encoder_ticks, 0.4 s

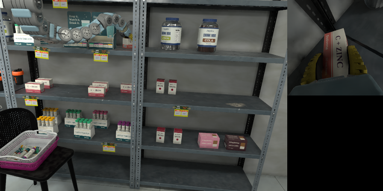R joints -54 23 26 12 -152 24 5, 897 317 1347, 69 34 -63, 28 -94 -20, 68. Torso joints 477. Base. Camera -8 -1254 1473, 53 79 -32, 84 -55 4
1432,2314,2342,2182,316,2326,2100,68,477,0,0,2048

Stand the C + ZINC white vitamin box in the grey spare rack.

1457,2325,2326,2189,289,2342,2029,57,477,0,0,2048
